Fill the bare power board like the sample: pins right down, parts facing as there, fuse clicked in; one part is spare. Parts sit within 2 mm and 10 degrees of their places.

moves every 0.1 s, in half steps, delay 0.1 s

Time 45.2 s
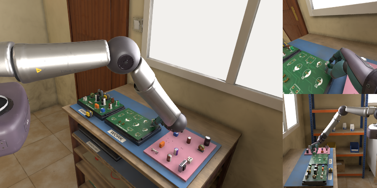C527 R524636446447575539551491586005t516533624i516560626m506545564r490543557l478542552e489534376

hold
Rm500500499
R498500500
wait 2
R498494500
R498488500
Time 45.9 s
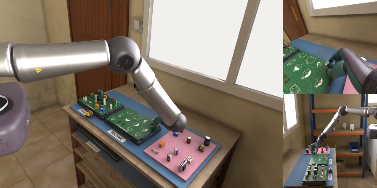C527 R525636446447575539551491586005t516532624i516560626m506545563r490543556l478542551e489534376

R498488500
Rt500508498i500492498
Rt500505498i500495498m500500501
Rm500499502r500499501l501499501
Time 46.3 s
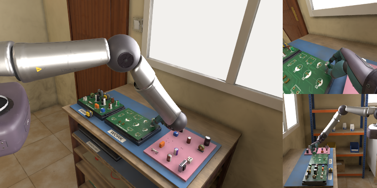C527 R524634446447575539551492586005t515532624i515560626m506545563r490543556l478542551e489533376

Rm500499503r500499502l501499502
hold
R498500498503500507500
R499502496504498517500
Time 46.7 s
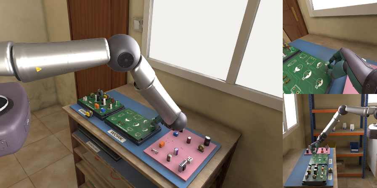C527 R524634446446575539551492586005t515532624i516560625m506544565r490542558l479541553e489533376

R499504496505498522500
R499504496
hold
hold
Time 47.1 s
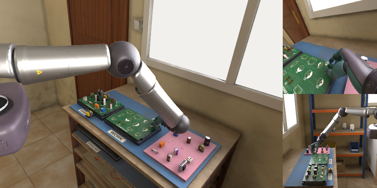C527 R524635446439569540551494586005t515532624i516560625m506544566r490542558l479541553e490538376

hold
hold
R498500498502500500500
R497500497504500501500
R497502497
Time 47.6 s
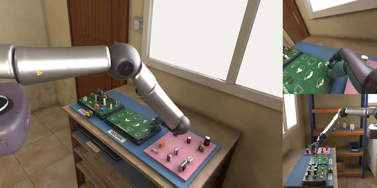C527 R524635446439568541551494586005t515532624i516560625m506544566r490542558l479541553e490539376

R498502498
R498504498
R498504498
R498504500
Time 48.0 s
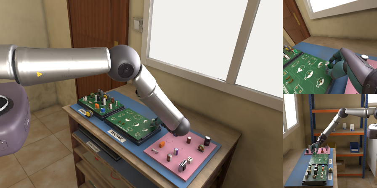C527 R524636446439567541551493586005t515532624i516560625m506544566r490542558l479541553e490540376

R498504500
hold
hold
hold
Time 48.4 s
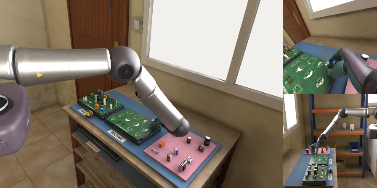C527 R524636446439567541551493586005t515532624i516560625m506544566r490542558l479541553e490540376

hold
Rt500503500i500497500
R498500498t499500500i500499500
Rt500498500i500502500
Rt500495499i500504499
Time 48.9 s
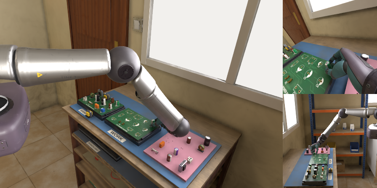C527 R524636446439567541551493586006t515531624i515561626m506544566r490542558l479541553e490541376

Rt500494500i500507499m500500502r500500502l500500502
Rt499493501m500498504r500498503
Rt499494501m500498504r500498504
Rt499494501m500499504r500498504l500500502
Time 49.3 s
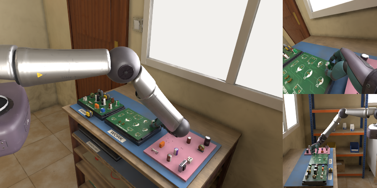C527 R524637446439567541551493586014t516526624i515568625m506543569r490541561l478540555e490541376

hold
Rt498496500m500500502r500500502l500500502
Rm500500502r500500502l500500502
hold
Rm500501502l501499502
hold
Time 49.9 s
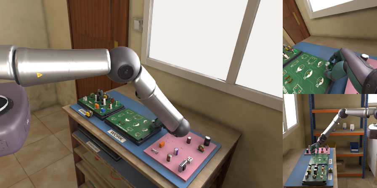C527 R524636446439567541551493586018t516523624i515569625m507543574r490540566l479539559e490541376

Rt497499500
Rt497499501
hold
hold
Rt496499500
hold
Rt496500500
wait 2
R498482500t496498499i500501500e504486491
R498460500
R500428500t496498499
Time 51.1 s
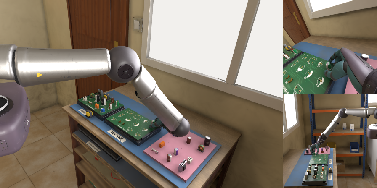C527 R524635446439567541551494586019t513522624i515569625m507543574r490540566l479539559e490539375

R502410492t501502500
R509422461500500498500t503503500
R516448426497500495500
R519472416491500486500
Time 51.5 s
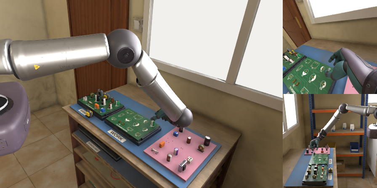C527 R525623442439568541551493586017t514524624i515570625m507543574r490540566l479539559e490527372

R514484425483500474500
R509490441477498464500
R505492450472498459500e480422496
R504494452471498457500e476424497
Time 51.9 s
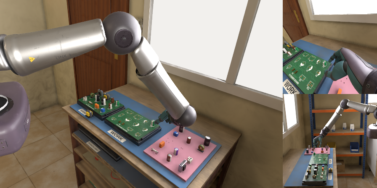C527 R528622431452581533550494587017t515524624i515570625m507543574r490540566l479539559e488516370

R506494452471500455500e474426496
R506494452473500455500
R505494452473500457500
R504496452473498457500
